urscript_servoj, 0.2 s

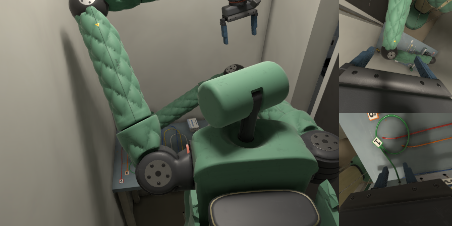R joints 89 -10 -117 93 -93 63 10, 537 328 70, 0 0 -100, 100 6 0, 40. L joints 141 23 -101 105 -36 82 -87, 528 -89 738, -10 -14 -98, -28 95 -11, 110. Torso joints 768. Camera -442 203 1188, 77 0 -64, -5 -100 -6
servoj([1.5446, -0.1732, -2.0386, 1.6161, -1.6283, 1.1075, 0.1781]) # right
rq_move(162) # right
servoj([2.4539, 0.4000, -1.7558, 1.8413, -0.6273, 1.4340, -1.5157]) # left
rq_move(0) # left
set_torso([0.768])

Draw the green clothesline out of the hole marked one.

rq_move(251) # right
